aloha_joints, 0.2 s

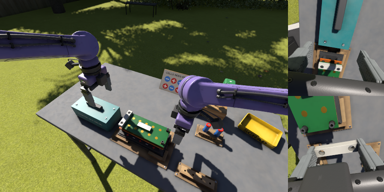R joints 120 46 72 124 -41 -98 37, 389 -122 126, 0 1 -100, 91 -41 0, 85. L joints 152 25 28 99 -13 -82 -59, 503 204 189, 0 0 -100, 91 -41 0, 94. Torso joints 673. Base. Head 3 45. Camera 131 4 571, 70 3 -71, 5 -100 0
[2.656, 0.439, 0.492, 1.724, -0.226, -1.430, -1.034, 1.00, 2.094, 0.798, 1.251, 2.161, -0.709, -1.714, 0.652, 0.91, 0.673, 0.000, 0.000, 0.000, 0.048, 0.793]

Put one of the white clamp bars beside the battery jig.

[2.679, 0.333, 0.577, 1.798, -0.174, -1.370, -0.927, 1.00, 1.981, 0.922, 1.177, 2.203, -0.909, -1.654, 0.563, 0.83, 0.672, 0.000, 0.000, 0.000, 0.048, 0.793]
